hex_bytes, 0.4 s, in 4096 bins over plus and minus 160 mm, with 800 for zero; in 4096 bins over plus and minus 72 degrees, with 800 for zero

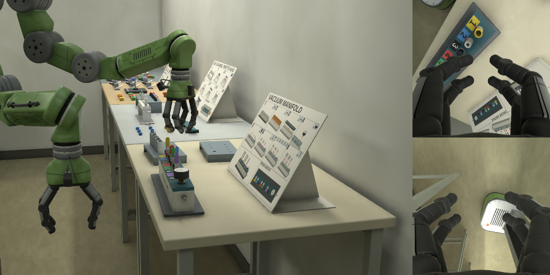R -292 449 1074, 0 100 0, -97 0 -25, 68, tips 18 -42 146, 18 42 146, -18 42 146, -18 -42 147. L -78 354 1606, 0 100 -1, 60 1 80, 23, tips 19 19 147, 18 -19 146, -18 -19 146, -18 19 146. Base. Camera 1384, 0 23 97, 100 0 0

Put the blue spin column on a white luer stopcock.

800800800800800800757800800800800800800800800800800800800AECB7C9337FD7FC81DD18800800800800800800800800800800800800800800800
